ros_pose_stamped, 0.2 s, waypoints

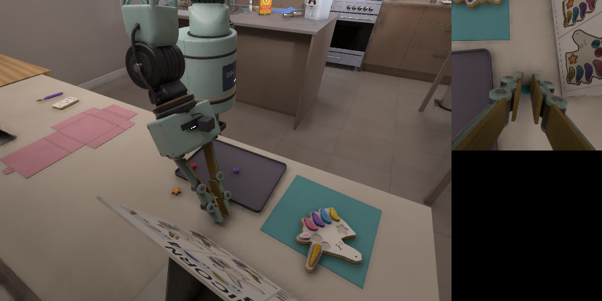R 481 -655 32, 49 -12 -87, -25 -97 0, 15. Camera 677 -951 486, -40 67 -62, 86 51 0
pose: {position: {x: 0.4815, y: -0.6547, z: 0.0322}, orientation: {x: 0.958, y: -0.123, z: 0.257, w: 0.032}}
gripper: {position: 0.0147}

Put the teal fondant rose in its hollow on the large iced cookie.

pose: {position: {x: 0.4836, y: -0.6539, z: 0.0492}, orientation: {x: 0.958, y: -0.123, z: 0.257, w: 0.032}}
gripper: {position: 0.0090}
